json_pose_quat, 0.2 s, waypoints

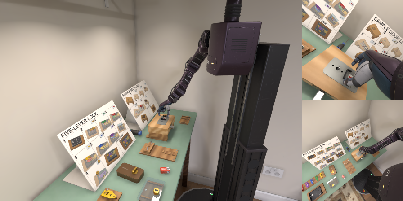R 317 -233 133, 4 11 -99, 92 -39 -1, 29, tips 13 11 105, 13 67 105, 6 37 62, -8 34 55, -18 33 50. Base. Camera 433 805 652, -3 -93 -37, -100 4 -2
{"arm": {"position": [0.317, -0.233, 0.133], "rotation": [0.034, -0.833, -0.550, -0.045], "gripper": 0.029, "thumb": [0.013, 0.011, 0.105], "index": [0.013, 0.067, 0.105], "middle": [0.006, 0.037, 0.062], "ring": [-0.008, 0.034, 0.055], "little": [-0.018, 0.033, 0.050]}, "base": [0.000, 0.000, 0.000]}

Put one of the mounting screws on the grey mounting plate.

{"arm": {"position": [0.318, -0.233, 0.137], "rotation": [0.034, -0.831, -0.553, -0.045], "little": [-0.018, 0.033, 0.049]}}
